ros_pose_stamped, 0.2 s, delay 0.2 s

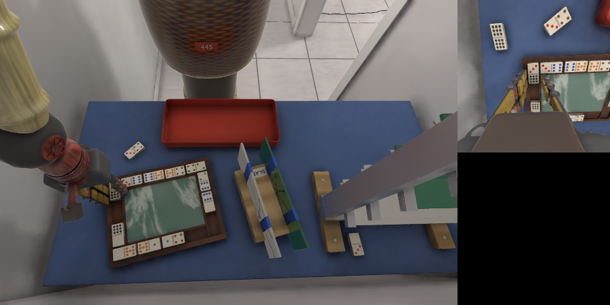R 555 -233 798, 0 0 -100, -19 98 0, 32. Base. Camera 719 15 1374, -41 5 -91, 5 100 4
pose: {position: {x: 0.5550, y: -0.2328, z: 0.7984}, orientation: {x: -0.097, y: 0.995, z: 0.001, w: 0.002}}
gripper: {position: 0.0323}
base: {forward: 0.0000, left: 0.0000, turn_left: 0.000}

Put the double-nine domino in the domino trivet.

pose: {position: {x: 0.5512, y: -0.2368, z: 0.8141}, orientation: {x: -0.097, y: 0.995, z: 0.001, w: 0.002}}
gripper: {position: 0.0393}
base: {forward: -0.0001, left: -0.0002, turn_left: 0.000}
